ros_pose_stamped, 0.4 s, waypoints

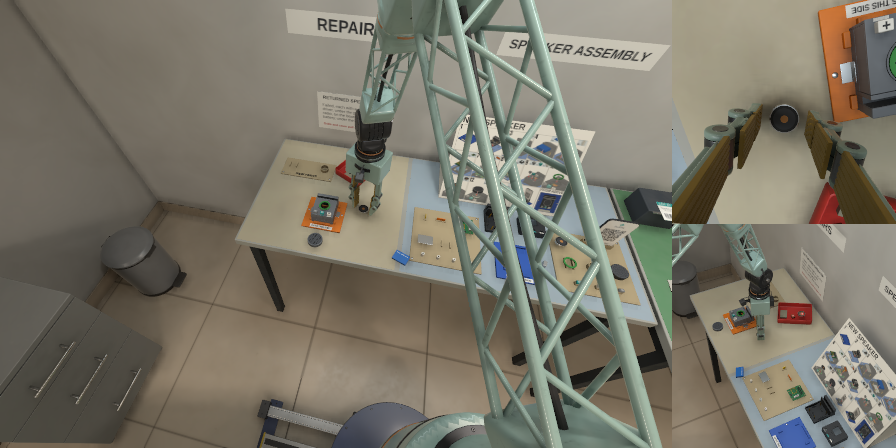R 756 289 42, -1 -1 -100, 33 94 -1, 56. Base. Camera 51 227 901, 57 13 -81, 23 -97 0
pose: {position: {x: 0.7563, y: 0.2893, z: 0.0421}, orientation: {x: -0.169, y: -0.986, z: 0.003, w: 0.002}}
gripper: {position: 0.0557}
base: {forward: 0.0000, left: 0.0000, turn_left: 0.000}

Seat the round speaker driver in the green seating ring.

pose: {position: {x: 0.7564, y: 0.2894, z: 0.0360}, orientation: {x: -0.169, y: -0.986, z: 0.002, w: 0.001}}
